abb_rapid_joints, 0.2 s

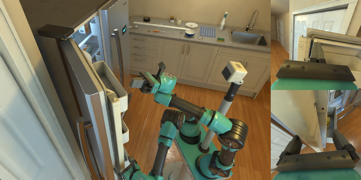R joints -46 58 77 -73 101 128, 648 121 1149, 44 -81 -38, -88 -47 -1, 94. L joints -44 17 79 -125 57 -85, 561 35 1683, 90 23 37, 24 -97 0, 0. Camera 702 591 2176, -19 -71 -68, -97 26 0
T_ROB_R: MoveAbsJ [-45.6,57.9,76.6,-73.1,100.6,127.7], vmax, fine, tool0;
T_ROB_R: g_MoveTo 94.0;
T_ROB_L: MoveAbsJ [-43.7,16.8,79.5,-125.4,57.2,-84.9], vmax, fine, tool0;
T_ROB_L: g_MoveTo 0.0;

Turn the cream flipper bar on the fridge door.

T_ROB_R: g_MoveTo 54.0;
